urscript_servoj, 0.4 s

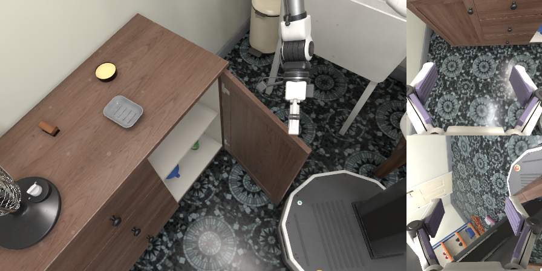R joints 111 58 133 -103 22 -113, 298 -234 870, 15 79 -60, -27 -55 -79, 84. L joints 136 17 109 119 -22 0, 656 259 1051, 64 -34 -68, -66 -71 -26, 96. Torso joints 717. Camera 536 122 1638, 2 -44 -90, -99 13 -8
servoj([1.9314, 1.0040, 2.3256, -1.8028, 0.3847, -1.9665]) # right
rq_move(33) # right
servoj([2.3680, 0.2911, 1.9031, 2.0793, -0.3754, 0.0045]) # left
rq_move(0) # left
set_torso([0.717])

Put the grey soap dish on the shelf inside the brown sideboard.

servoj([2.0716, 0.8441, 2.1556, -1.7562, 0.4579, -1.7063]) # right
rq_move(12) # right
servoj([2.3699, 0.2930, 1.9059, 2.0823, -0.3752, -0.0004]) # left
